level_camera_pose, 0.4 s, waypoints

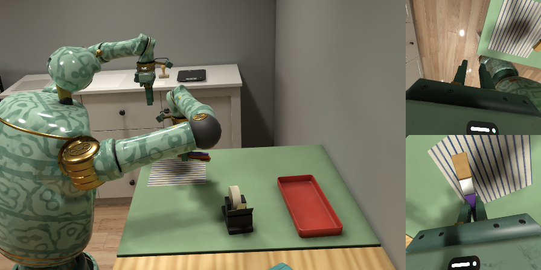R -96 656 1294, 1 100 0, 24 0 97, 11. L -230 529 1528, 0 100 0, 0 0 -100, 27. Base. Camera 738, -2 41 91, 100 5 0
R476664573501600500524500597011 L442632632500600500500500400027 B500500500

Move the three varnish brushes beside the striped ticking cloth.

R464666583501600500501500600000
